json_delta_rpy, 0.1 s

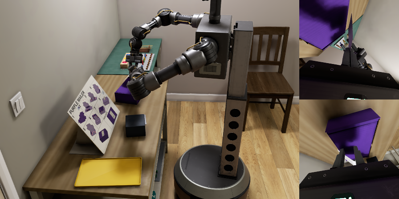R 606 -102 133, 1 47 -88, -100 4 0, 28. L 574 -21 171, 50 -78 -37, 57 -2 82, 0. Base. Camera -65 1679 1015, 26 -82 -50, -96 -27 -5

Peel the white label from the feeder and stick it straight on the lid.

{"left": {"position": {"x": -1.8, "y": -0.1, "z": -6.6}, "grip": 0.04}}
